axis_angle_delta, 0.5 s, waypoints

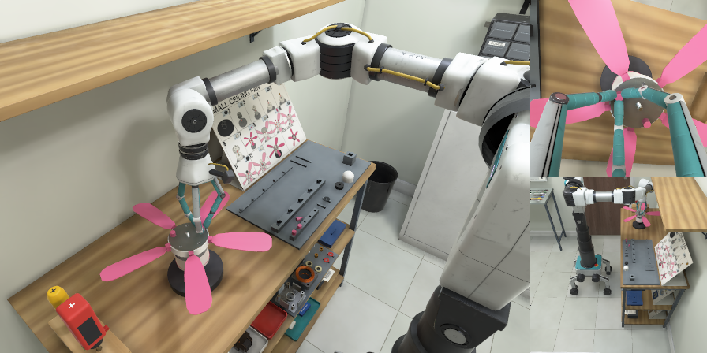R 552 117 959, -2 8 -100, 33 94 7, 7, tips 0 -10 198, 10 5 199, -7 4 198. Base. Camera 95 470 1544, 47 -63 -61, -80 -60 0

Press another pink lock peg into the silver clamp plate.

position: 0.0 -0.1 -0.3; rotation: -0.76 -0.60 0.26 0.4; gripper: 1.2; thumb: 0.0 -0.2 0.0; index: 0.2 0.1 0.0; middle: -0.2 0.1 0.0
base: 0.0 0.0 0.0
